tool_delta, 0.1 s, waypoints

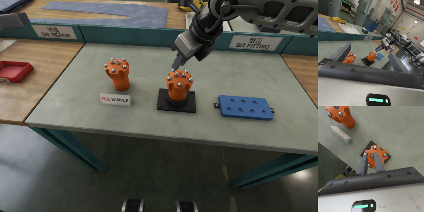R 61 268 369, -29 90 31, 73 0 69, 20. L -279 121 307, 84 7 53, 53 -27 -80, 110. Base. Camera 450, 0 79 61, 100 0 0

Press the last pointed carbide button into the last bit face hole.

R467497444495503510501 L500500500 B500500500
